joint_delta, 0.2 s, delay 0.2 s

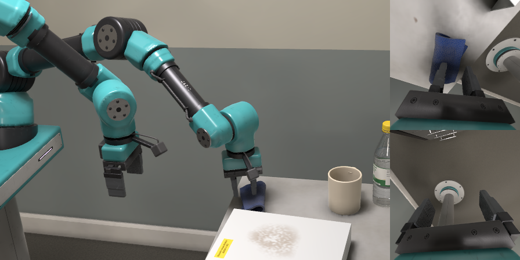R joints -10 33 115 -32 40 36, 573 -210 925, 0 0 -100, 0 -100 0, 94. L joints -18 73 59 -25 55 -38, 789 10 793, 3 1 -100, -95 -31 -4, 35. Camera 1155 -1371 1643, -30 85 -43, 95 29 -8

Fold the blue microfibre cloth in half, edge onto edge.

L501507501497492510500
